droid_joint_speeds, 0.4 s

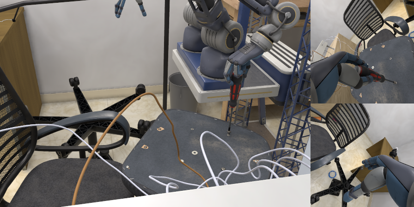R joints -18 -14 11 132 -28 32 50, 521 7 952, 0 0 -100, 100 0 0, 81, tips 13 -10 103, 18 89 104, 3 90 105, -11 90 102. L joints 24 39 -97 136 -111 -92 31, 263 427 860, 4 2 -100, -99 -15 -5, 21, tips 13 -20 104, 20 -52 104, 6 -55 105, -8 -36 47. Torso joints 360. Camera 651 1224 1289, -16 -84 -51, -98 18 1

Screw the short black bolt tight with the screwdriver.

[0.00, 0.00, 0.00, 0.00, 0.00, 0.00, 0.00, 0.00, 0.000, 0.000, 0.000, 0.000, 0.000, 0.000, 0.000, 0.000, 0.000, 0.000, 0.000, 0.000, 0.34, -0.07, 0.78, -0.64, -1.02, -0.23, -1.21, 0.93, 0.000, 0.000, 0.000, 0.000, 0.000, 0.000, 0.000, 0.000, 0.000, 0.000, 0.000, 0.000, 0.001]
